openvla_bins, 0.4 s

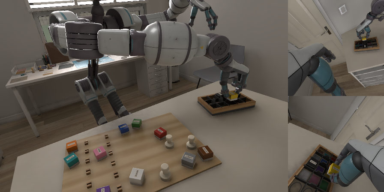R 386 -15 711, 14 89 44, 97 -21 12, 16, tips 21 32 153, 23 82 155, 9 55 80. L 341 -414 981, 10 89 44, -70 -26 67, 119, tips 22 14 152, 30 -130 154, 6 -130 154. Camera 425, -10 -89 -44

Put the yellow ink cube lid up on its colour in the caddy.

129 133 132 128 131 130 2 128 128 128 128 128 128 128 128 128 128 128 128 128 128 128 255 128 128 128 128 128 128 128 128 128
